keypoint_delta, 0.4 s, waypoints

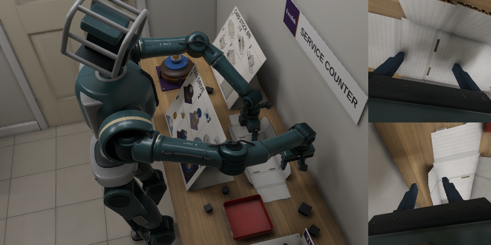R 338 1209 873, -2 99 13, -98 0 -22, 56. L 208 1279 1091, 0 100 0, 22 0 -97, 110. Base. Camera 2153, -4 74 67, 100 5 0

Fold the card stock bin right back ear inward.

R497533497500499500500500501 L500511501501499500499500500 B500500500
